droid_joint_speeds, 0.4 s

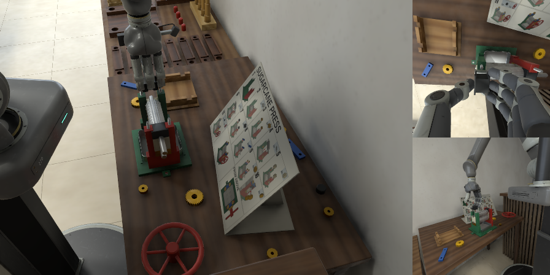R joints -66 22 -8 123 -7 41 114, 291 370 236, 1 -2 -100, 35 -94 2, 28, tips 0 -26 176, 30 23 177, 0 26 178, -30 24 178. Torso joints 884. Base. Camera 532 -427 845, -6 68 -73, 100 9 0

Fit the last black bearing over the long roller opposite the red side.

[0.00, 0.14, 0.01, -0.01, 0.05, -0.13, 0.04, 0.91, 0.000, -0.003, 0.002, 0.000, 0.003, 0.002, 0.000, 0.000, 0.000, 0.000, 0.000, 0.000, 0.000, 0.000, 0.000, 0.000]
